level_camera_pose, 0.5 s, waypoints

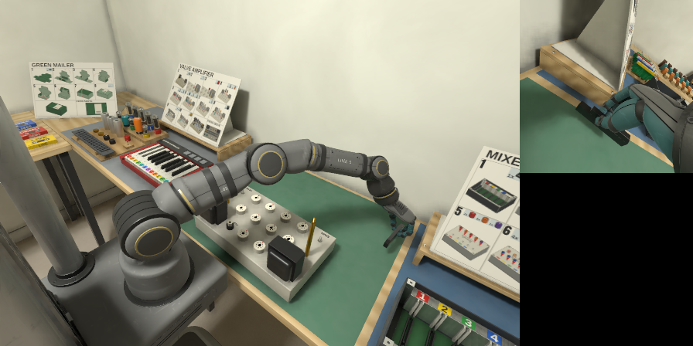R 425 541 541, 15 98 15, 71 0 -70, 5, tips 13 33 105, 18 50 105, 3 50 107. Base. Camera 610, 3 56 83, 100 -5 0
R606635385515598515571500430005t500500500i500500500m500500500 B500500500

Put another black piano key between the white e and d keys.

R569610397514598516575500434000t501522490i500488496m501492497
